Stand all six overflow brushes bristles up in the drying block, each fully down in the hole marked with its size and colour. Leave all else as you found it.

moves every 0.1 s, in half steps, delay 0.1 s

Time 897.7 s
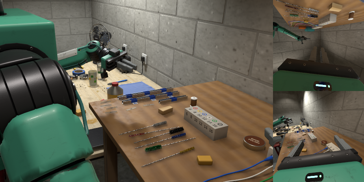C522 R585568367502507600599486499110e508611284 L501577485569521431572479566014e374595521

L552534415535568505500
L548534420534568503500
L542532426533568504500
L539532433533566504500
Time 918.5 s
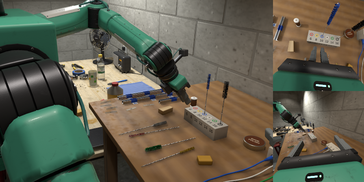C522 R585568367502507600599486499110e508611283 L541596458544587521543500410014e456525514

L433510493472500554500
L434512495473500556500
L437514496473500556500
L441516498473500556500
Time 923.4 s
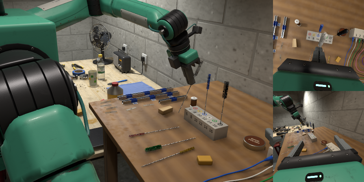C522 R585568367502507600599486499110e508611283 L550576455547586522543500410002e459512508

L560508506522500454500
L556512508516500465500
L551514512511500475500
L539512511
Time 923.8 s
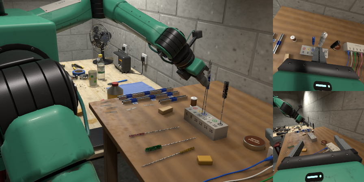C522 R585568367502507600599486499110e508611283 L563578456567567531542500409002e464516504

L522510510
L509506507
hold
hold
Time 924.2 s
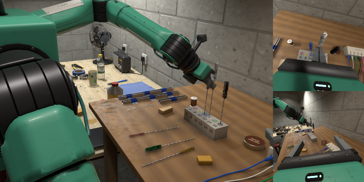C522 R585568367502507600599486499110e508611283 L567580458568566532543499409002e465517503

hold
L498498501
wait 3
L498502501
L498508501
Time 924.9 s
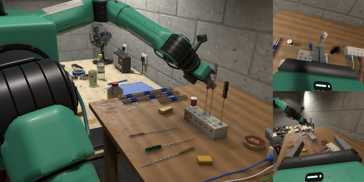C522 R585568367502507600599486499110e508611283 L567580458568566532543499410002e465518503

L497508502
L497508502
L498508501
L497506499
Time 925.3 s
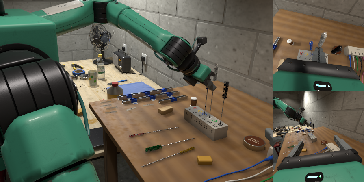C522 R585568367502507600599486499110e508611283 L567582458568566532543500410002e466519503

hold
hold
hold
L498508501
L497520499502500499500
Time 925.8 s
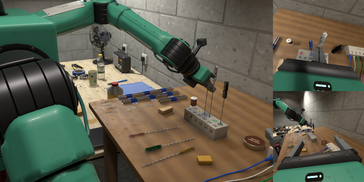C522 R585568367502507600599486499110e508611283 L567583458568566532543499410002e466520503

L497528499
L497528499
L497524502
L497520502
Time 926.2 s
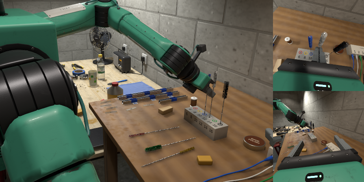C522 R585568367502507600599486499110e508611283 L567590457568566532543500409002e467523503

L497512502
L497508499
hold
hold
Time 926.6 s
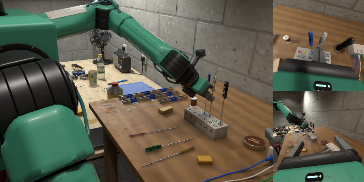C522 R585568367502507600599486499110e508611283 L567592458568566532543500410002e468525503

hold
L497500502500500500512
hold
hold
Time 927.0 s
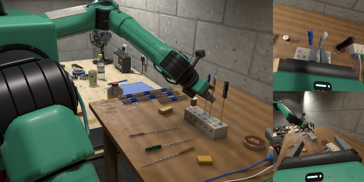C522 R585568367502507600599486499110e508611283 L567593458568566532543500410014e468525503

hold
L492498498
L482498492
L468498482493492497500
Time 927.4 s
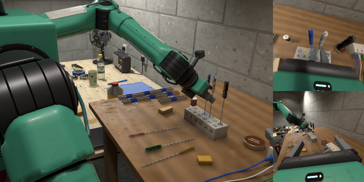C522 R585568367502507600599486499110e508611283 L565593457568566532543500410014e467525503

L452502470480478491500
L446504464470464485500
L452506466460452480500
L462504467454448478500
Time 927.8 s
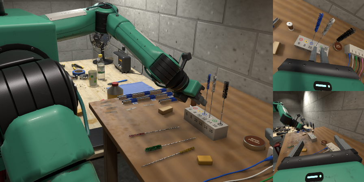C522 R585568367502507600599486499110e508611283 L555594450567566535562477425014e467531504

L466504471454446478500
L470504473454446478500
L470506473453446477500
L469506475453446477500
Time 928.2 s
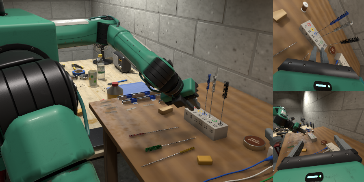C522 R585568367502507600599486499110e508611283 L549595444563568538578445469014e469543503

L470506476455446475500
L470506476455446475500
L472506477453446477500e505532488
L472508480454446478500e508498490
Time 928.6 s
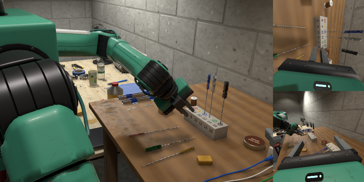C522 R585568367502507600599486499110e508611283 L543597438559571539568430522014e469554501

L472508480453446477500e508488493
L473508481453446477500e506490494
L472510484453446477500e502500496
L472512484453446477500e500504500
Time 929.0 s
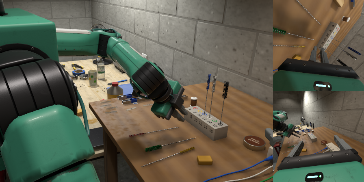C522 R585568367502507600599486499110e508611283 L537599434557574537537437568014e470552500

L473514486452446478500e495518503
L474514488454446478500e495520503
L475518489454446478500e492528502
L475520489453446477500e490528503
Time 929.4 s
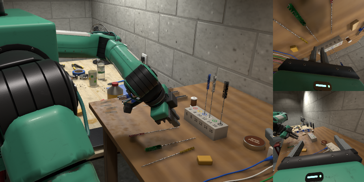C522 R585568367502507600599486499110e508611283 L532602431555577533495463593014e469557500

L475524489454448478500e489530504
L476532491461454481500e488538503
L479536492470464485500e491530501
L483534491480478491500e496516500
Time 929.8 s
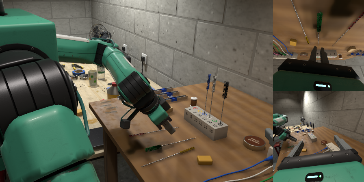C522 R585568367502507600599486499110e508611283 L527609429556578529460494591014e467563501

L490528494490490494500e496512500
L495520499
hold
L498502501
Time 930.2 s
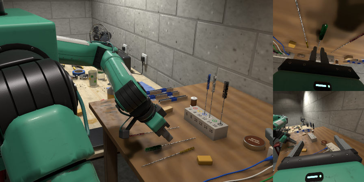C522 R585568367502507600599486499110e508611283 L526614428556578528456500590014e466565501

hold
hold
hold
L499510503
L502522503
